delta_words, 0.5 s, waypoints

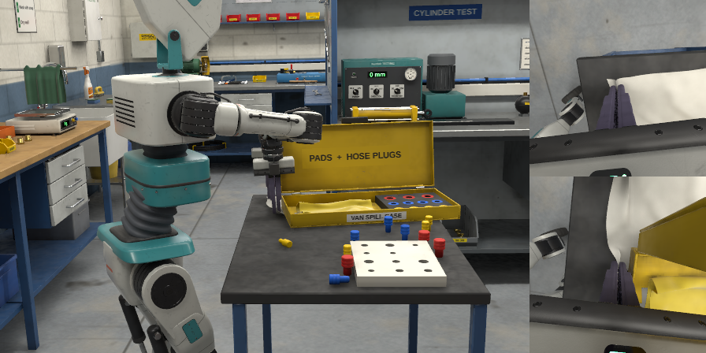R 23 563 1999, 4 100 0, 100 -4 3, 3. L 8 563 2177, 0 100 1, 100 0 3, 3. Base. Camera 576, -1 22 98, 100 3 0

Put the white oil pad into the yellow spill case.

R left 5 up 5 away 1 tipleft 2 open 2 L left 3 up 5 away 3 tipaway 0 open 2 B500500500
